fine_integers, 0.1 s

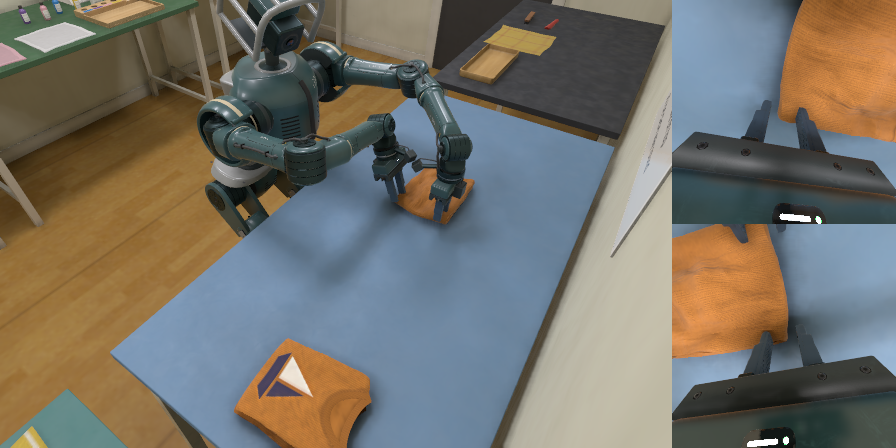R 440 18 842, 36 -1 -93, -1 -100 1, 34. L 574 17 843, 1 0 -100, 1 100 0, 36. Base. Camera 822 -854 1643, -40 59 -70, 83 56 0
44031,1840,84246,30832,-88,5664,3378,57434,1686,84292,143,31359,-14,3561,0,0,0

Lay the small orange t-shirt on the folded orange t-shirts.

44478,2017,83737,30756,-83,5959,3378,57369,1876,83792,134,31395,-42,3561,0,23,0
